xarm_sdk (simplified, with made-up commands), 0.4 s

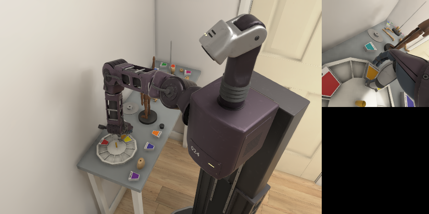R 88 -525 28, 6 -9 -99, -86 -51 0, 49, tips 13 8 104, 20 70 105, 5 70 105, -8 33 53, -18 34 48. Base. Camera 493 254 1042, -46 -56 -69, -77 64 0
arm.set_servo_cartesian([88.3, -525.4, 27.8, -179.9, -6.1, -59.6])
arm.set_gripper_position(519)
arm.move_thumb(12.7, 8.3, 104.5)
arm.move_index(19.9, 69.9, 105.5)
arm.move_middle(5.5, 70.2, 105.3)
arm.move_ring(-8.0, 32.7, 53.5)
arm.move_little(-18.4, 33.6, 48.4)
base.move(0.0, 0.0, 0.0)

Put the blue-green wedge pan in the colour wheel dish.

arm.set_servo_cartesian([82.4, -534.2, 53.5, -180.6, -6.1, -63.4])
arm.set_gripper_position(545)
arm.move_thumb(12.7, 6.3, 104.5)
arm.move_index(19.9, 72.9, 105.5)
arm.move_middle(5.5, 72.2, 105.4)
arm.move_ring(-8.0, 33.9, 55.8)
arm.move_little(-17.3, 33.2, 50.2)
base.move(-0.1, 0.0, 0.0)
